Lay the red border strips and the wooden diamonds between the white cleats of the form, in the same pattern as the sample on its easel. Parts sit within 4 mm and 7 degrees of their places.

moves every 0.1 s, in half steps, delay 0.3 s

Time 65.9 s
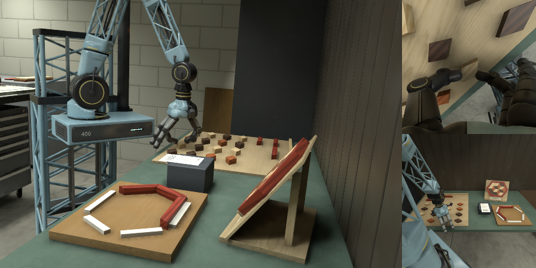C512 R486581587500600501407500463026t500474658i530609669m500524660r470608669e423414600

R503446400500492500500
R504460383499490502500
R504472374497490501500
R504480374497488501500
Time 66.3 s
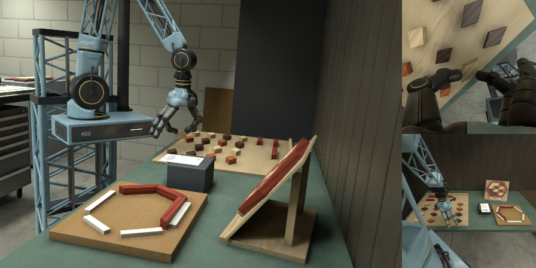C512 R486568574501600501408501460026t500474658i530609669m500524660r470608669e411412592

R502486373497488501500e541506497
R503490371497488501500e556510498
R505494370498488499500e563514492
R504496369498488499500
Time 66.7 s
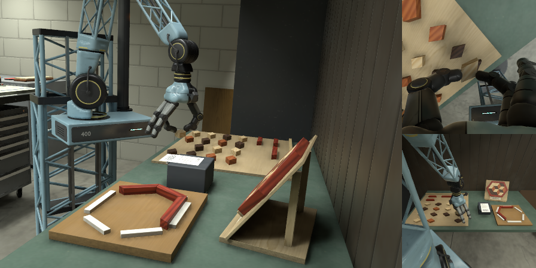C512 R486563551500600501412501453026t500474658i530609669m500524660r470608669e412412589

R504498369497488501500
R503500371497488501500
R505502372498488499500
R503502371498490499500
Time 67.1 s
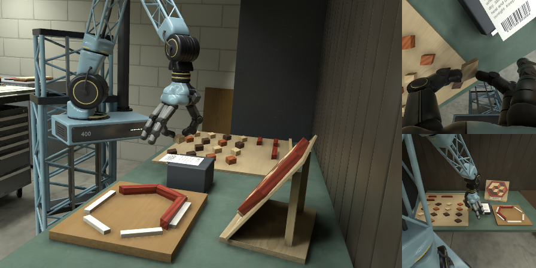C512 R486562524500600501416501445026t500474658i530609669m500524660r470608669e425415587

R503502371498490499500
R504504374498488499500
R504506374498488499500
R502508373498488499500
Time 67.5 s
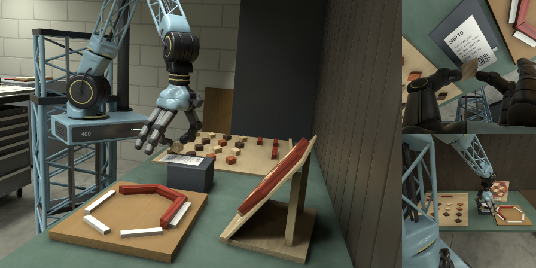C512 R486562493500600501422501438026t500474658i530609669m500524660r470608669e443422574

R502510373498488499500
R502514377498490499500
R502518386498492499500
R503526404
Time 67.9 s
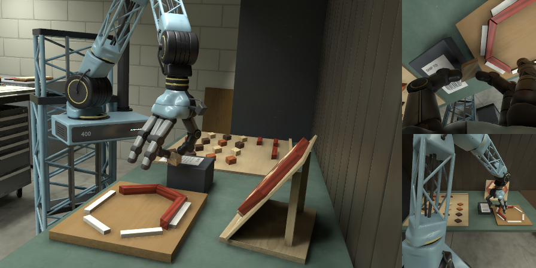C512 R486564466500600501428500431026t500474658i530609669m500524660r470608669e453431558

R504532425496498498500
R502532453
R501530478
R500520496
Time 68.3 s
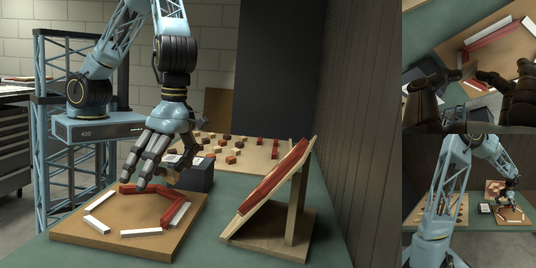C512 R486568447499600501431500428026t500474658i530609669m500524660r470608669e458439545

hold
R501502503
hold
hold
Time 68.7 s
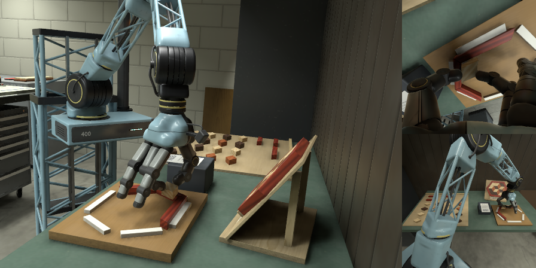C512 R486573443500600500431500428026t500474658i530609669m500524660r470608669e461444539

hold
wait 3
R497502501500502500500
R496504500
R496506500500502500500
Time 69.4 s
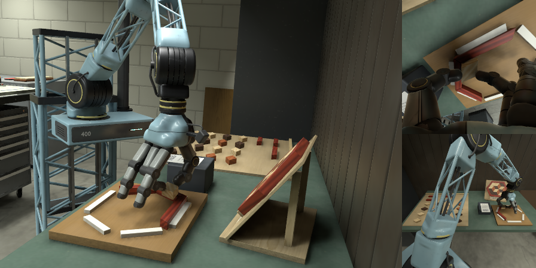C512 R486574443500600500431500428026t500474658i530609669m500524660r470608669e461444539

R497508501
R499510502
R500510500
R500510500
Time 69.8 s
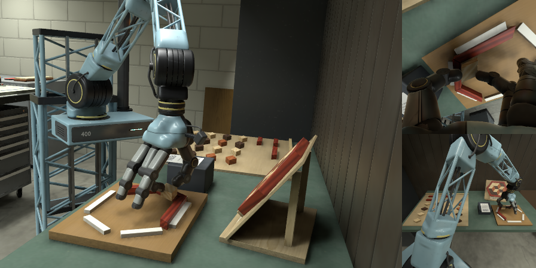C512 R486575443500600500430500429026t500474658i530609669m500524660r470608669e461444539

R502510501
R504510502
R502508501
R500508500
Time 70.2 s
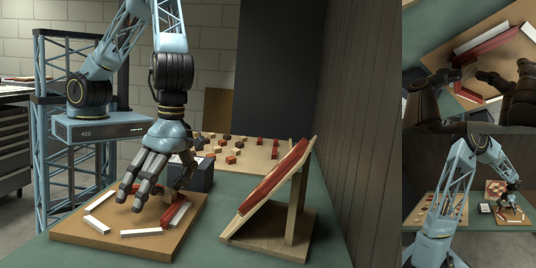C512 R486577443500600500430500429026t500474658i530609669m500524660r470608669e462445538

hold
hold
hold
Rt500502500i500499500
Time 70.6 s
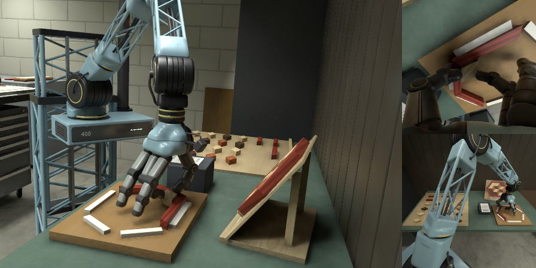C512 R486579443500600500430500429026t500474658i530609669m500524660r470608669e462446538

Rt500501500i500499500m500499500
Rt500499500i500501500m500501500
Ri500501500
Rt500498500m500502500
Rt500497500i500507495m500503500r500508495
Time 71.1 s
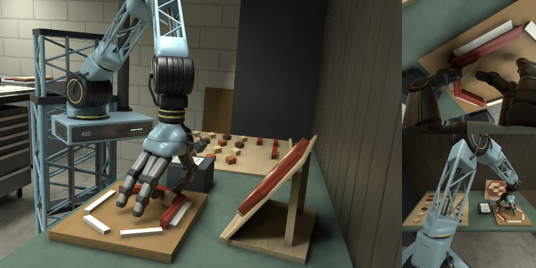C512 R486579443500600500430500429026t500474658i530608669m500524660r470608669e462446538

Rt500497500i500511492m500503500r500512492
Ri500512491r500512491
Ri500509493r500508493
Rr500505495
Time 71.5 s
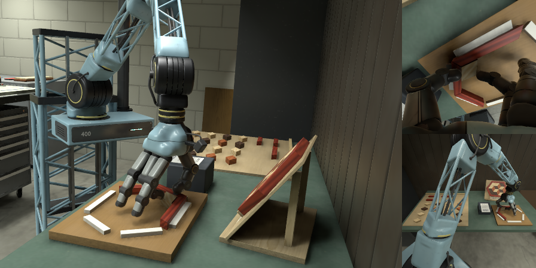C512 R486579443500600500430500429031t500472658i530612666m500526660r470612667e462446538

Rr500504497
Ri500501499
Ri500501499
hold
